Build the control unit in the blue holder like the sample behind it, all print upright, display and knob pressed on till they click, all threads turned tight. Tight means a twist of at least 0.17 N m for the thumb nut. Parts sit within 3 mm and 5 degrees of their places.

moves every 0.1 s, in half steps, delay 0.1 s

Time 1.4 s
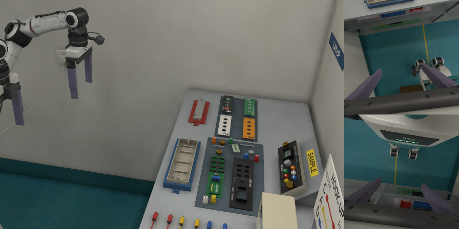C530 R393658494500600500520500598128e350609435 L429663584500600500481500402128e366623615

hold
B501500502
B503500507
B505500514
B507500522
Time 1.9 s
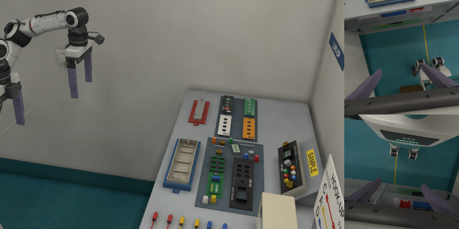C530 R394658495500600500518500598128e351609436 L428663586500600500482500402128e365623615

B510500529
L500500502 B513501535
L500500502 B515501542
R500500502 B517501548
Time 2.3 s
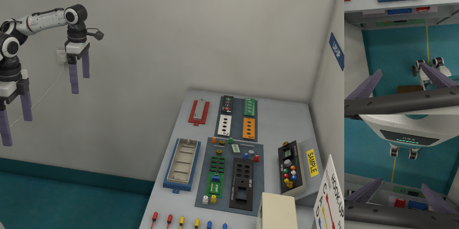C530 R400658502500600500509500600128e362609438 L426663595500600500492500400128e361623618

L498500500 B519501554
B521501559
B522501563
B524501568
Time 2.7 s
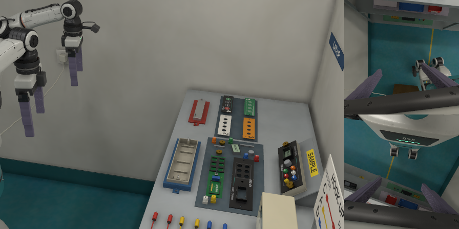C530 R409658515500600500491500600128e381609445 L418663611500600500509500400128e350623623

R500500502 B525502572
B526502575
L498500502 B527502578
B528502580
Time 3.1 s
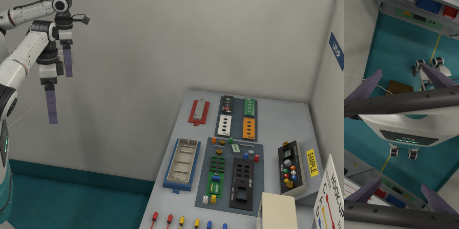C530 R416658535500600500469500595128e405609460 L404663630500600500531500405128e336623626

B529502581
B529502582
B529502583
B529502582
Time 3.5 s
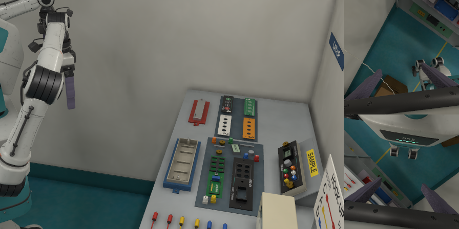C530 R420658558500600500446500584128e427609482 L384663647500600500554500416128e319623626

B529502581
B528502579
B527502577
B526502574
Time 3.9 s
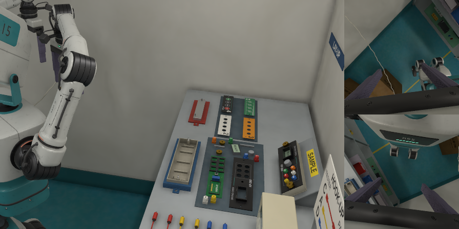C530 R418658580500600500427500569128e444609509 L361663658500600500573500432128e303623622

B525502570
B523502566
B522501562
L500500500 B520501557
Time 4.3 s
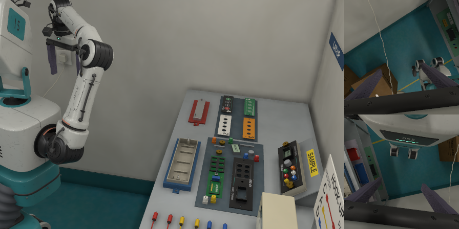C530 R412658599500600500414500551128e452609536 L339663663500600500586500449128e290623615

L502500500 B518501552
B516501546
R500500498 B514500539
B512500533
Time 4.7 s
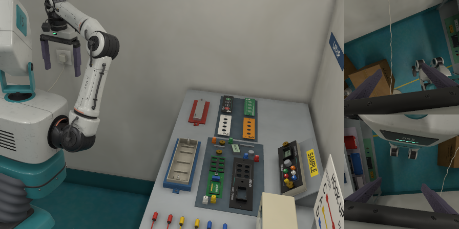C530 R404658611500600500407500538128e454609556 L323663663500600500593500462128e282623608

R502500500 L502500500 B509500526
B507500519
B504500512
R502500500 L502500502
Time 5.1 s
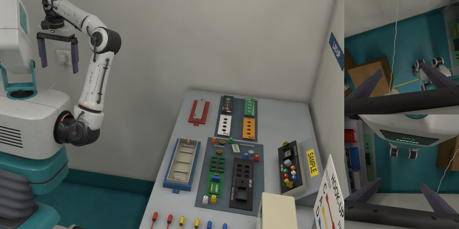C530 R401658617500600500405500531128e455609567 L316663663500600500595500469128e278623604

B501500498
B504500491
B507500483
B510500475
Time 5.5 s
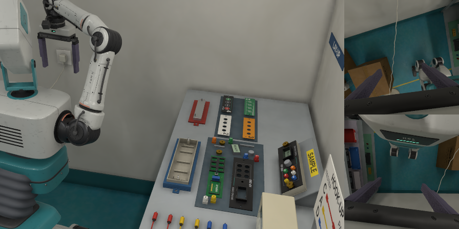C530 R402658618500600500405500532128e455609568 L318663665500600500595500468128e279623606

B513500469
R502500500 L502500500 B516499462
L502500502 B518499456
B521499450
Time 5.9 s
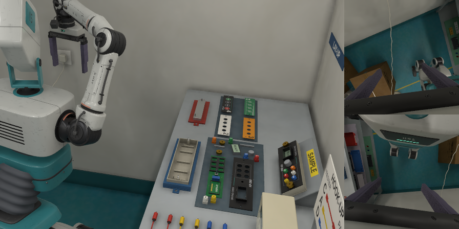C530 R412658620500600500409500542128e459609565 L333663676500600500591500458128e287623620

B523499444
B525499438
L502500500 B526498434
B528498430
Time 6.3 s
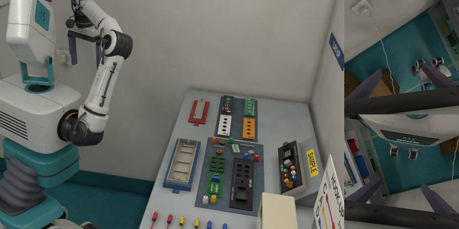C530 R429658622500600500418500557128e465609560 L361663691500600500582500443128e305623643

B530498427
B531498424
B532498421
B532497419
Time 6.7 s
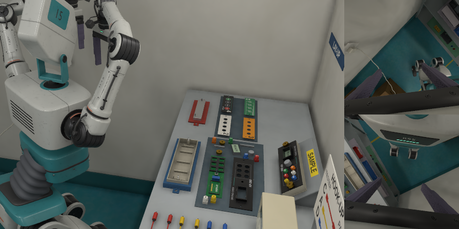C530 R451658621500600500433500575128e472609552 L401663703500600500567500426128e334623669

L502500500 B533497418
B533498418
R500500498 B533498418
B533497419
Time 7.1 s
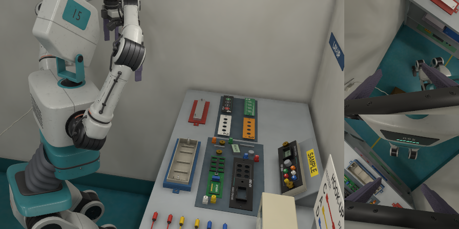C530 R474658613500600500454500589128e476609541 L446663705500600500546500411128e373622689

B532497421
B531498423
B530498426
B529498429
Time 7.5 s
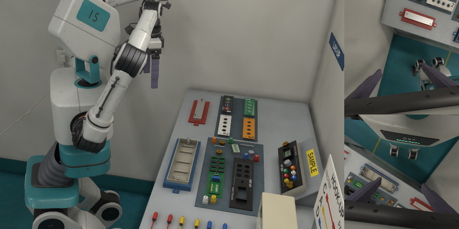C530 R493658600500600500477500597128e479609530 L489663696500600500523500403128e414622698

B527498433
R500500500 B525499438
B523499443
L498500502 B521499448
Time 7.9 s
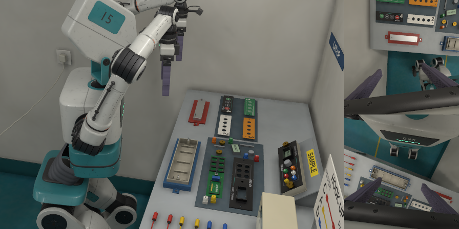C530 R506658586500600500497500600128e478609520 L522663681500600500503500400128e450622698

B518499454
B516500461
B513500467
B511500474
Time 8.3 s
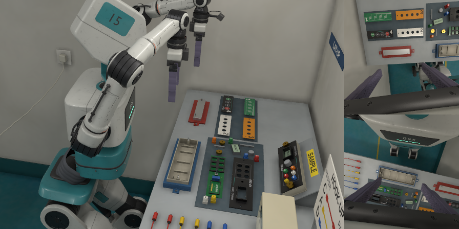C530 R514658576500600500511500599128e477609513 L542663668500600500489500401128e474623694

L498498500 B508500481
B505500489
R498500502 L498500502 B501500496
hold
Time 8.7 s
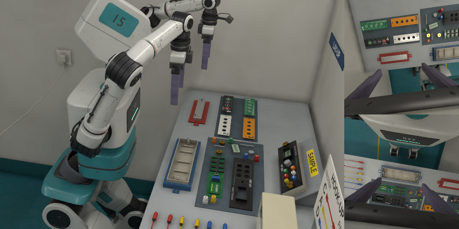C530 R516658571500600500516500599128e476609511 L549663662500600500484500401128e485623691

hold
L500500500
R502500500
hold
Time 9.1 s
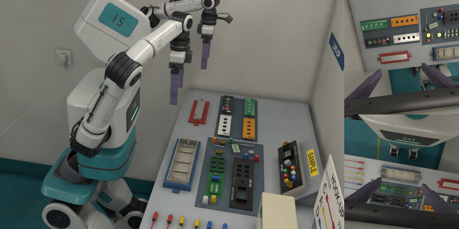C530 R516658572500600500516500599128e476609511 L548663663500600500485500401128e484623691

hold
R507512495500506500460
R518526489500514500460
R534548477500528500460
R547568469500542500500e511508482
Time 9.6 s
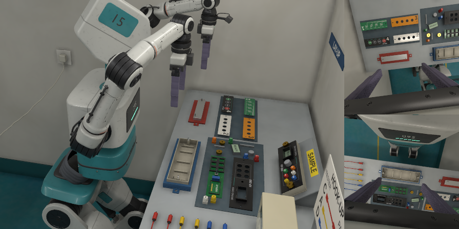C530 R518661570500600500521500598128e476610510 L548663663500600500485500401128e484623691

R556582463500554500460e511510484
R560586461500564500460e529520478
R562588460500572500462e533524480
R562588460500576498500e528520489
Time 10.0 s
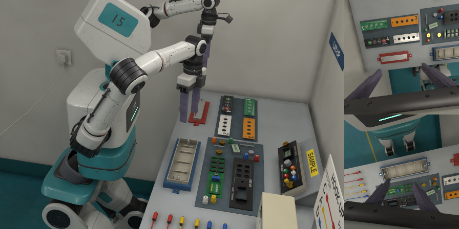C530 R529678563499600500557501582061e481613506 L548663663500600500485500401128e484623691

R560588461500576498500e534528486
R560588461500576498500e538532487
R562588460500574498500e544538486
R560588462500568498500e549548481
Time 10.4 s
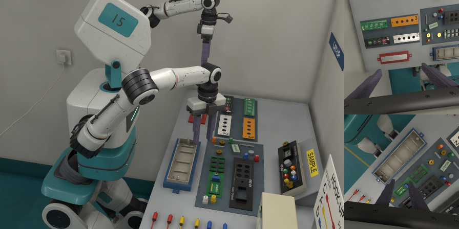C530 R543698554499600500593501537044e489619503 L548663663500600500485500401128e484623691

R554586464500560498500e549554477
R545580469500548498500e544558474
R529560482502532498500e533548478
R513538494502518500500e516528489
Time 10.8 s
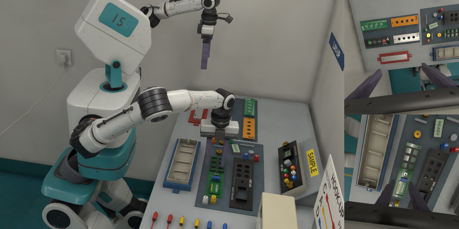C530 R555717546500600500600500492044e500631498 L548663663500600500485500401128e484623691

R504518497500508500500e506510497
hold
hold
hold
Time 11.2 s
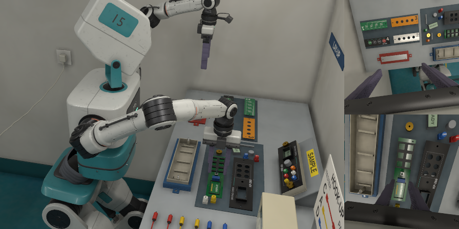C530 R556723545500600500599500483044e502635497 L548663663500600500485500401128e484623691

R498514502504500497500
R499532504508500499500
R498538502508500499500
R500534502504500499477
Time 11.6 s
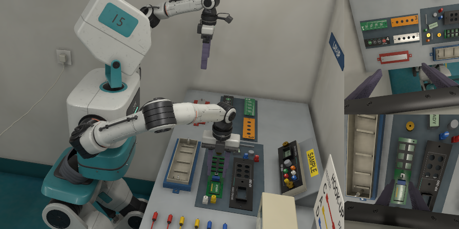C530 R556727545500600504599500483044e502636495 L548663663500600500485500401128e484623691

R498520500
hold
R500500500
hold
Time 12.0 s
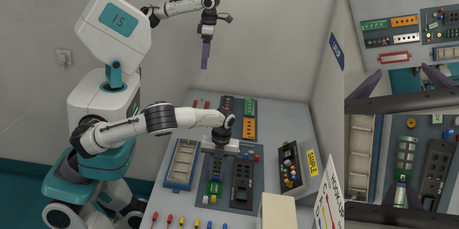C530 R556731545501600505599500483027e503638494 L548663663500600500485500401128e484623691

hold
R500496500500500500493
R500474500500500500504
R500452502500504500500
R495444507500534500500
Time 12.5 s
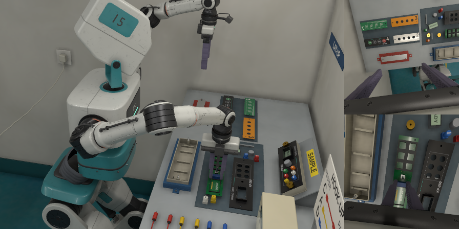C530 R556727546501600505599500483027e503638494 L548663663500600500485500401128e484623691

R490450512498568500500
R484466521498584500500e484468523
R479482528500590500500
R477492531500594502500e491476528
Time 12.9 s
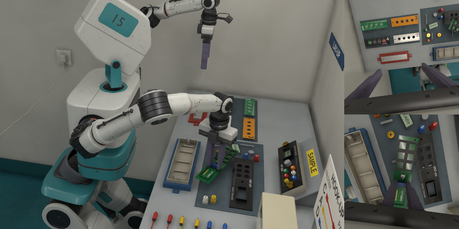C530 R553718549503600503577500437027e499631497 L548663663500600500485500401128e484623691

R479496530500596502500e493480528
R479500530500596502500e494480532
R479500528500594502500e495484527
R479498528500594500500e491482530
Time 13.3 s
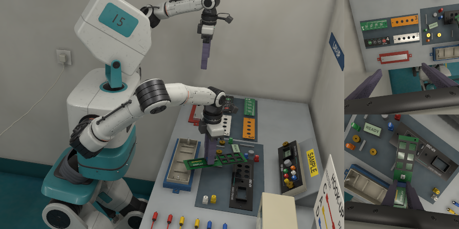C530 R549717556502600500516500401027e497626504 L548663663500600500485500401128e484623691

R479500528500596500500e489484530
R478500526502596502500e491484530
R479500528502596502500e490484532
R479498528502596502500e491488530
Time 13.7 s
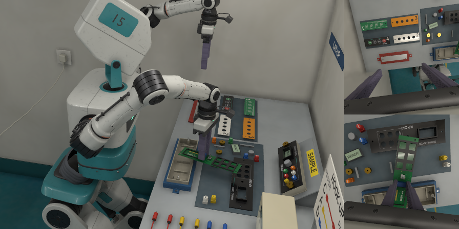C530 R544717562502600499446500416027e495622511 L548663663500600500485500401128e484623691

R477500531500594502500e489488530
R478500533500594500500e491488528
R476502533502594500500
R476508533502588500500
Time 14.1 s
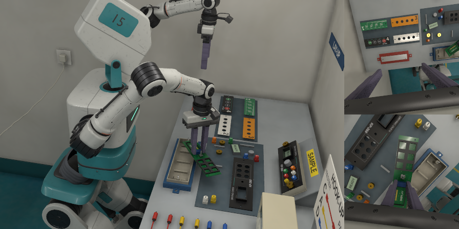C530 R539717569500600499404500473027e493619518 L548663663500600500485500401128e484623691

R479514530502574500500
R487522519500544500500
R495526505
R500518500
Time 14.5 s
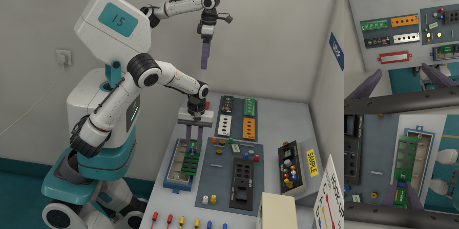C530 R535721574500600499402501518027e489616527 L548663663500600500485500401128e484623691

R502506500502500500500
hold
hold
R484500501498500500500
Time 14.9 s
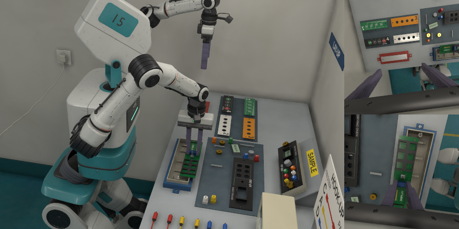C530 R535723574501600501402500518027e490617527 L548663663500600500485500401128e484623691

R468500504
R465498507
R469500506
R480508504500500502500
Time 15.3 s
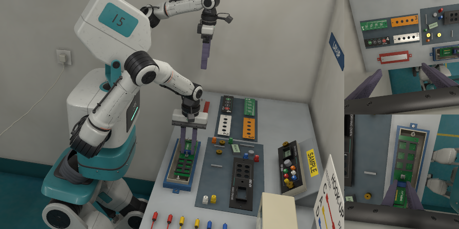C530 R529723575501600500402501518027e487615528 L548663663500600500485500401128e484623691

R492514501
R498516500
R500516500
R500514500
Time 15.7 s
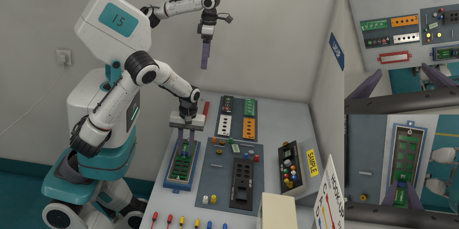C530 R527726575500600500402500518027e487615529 L548663663500600500485500401128e484623691

R500512500
R500508500
hold
hold
